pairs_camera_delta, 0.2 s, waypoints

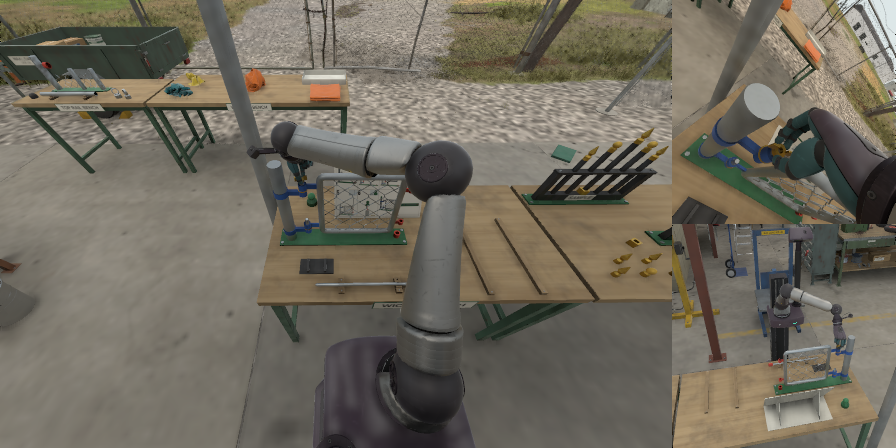R -122 -158 767, 9 63 77, -9 -77 63, 15, tips 15 30 124, 24 60 125, 6 61 126, -10 43 56, -22 42 51. Base. Head 0 50. Camera 1612, 0 -64 -77

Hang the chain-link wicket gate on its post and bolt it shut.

position x=+0 y=+2 z=+2 rotation rx=-0.1 ry=+0.7 rz=+0.7 grip=-15 thumb thumb_x=+1 thumb_y=+10 thumb_z=-3 index index_x=-1 index_y=-4 index_z=-1 middle middle_x=+1 middle_y=-6 middle_z=-3 ring ring_x=-1 ring_y=-1 ring_z=+1 little little_x=+0 little_y=+0 little_z=+0 | base forward=+0 left=+0 turn_left=+0.0 | head pan=+0.1 tilt=+0.1
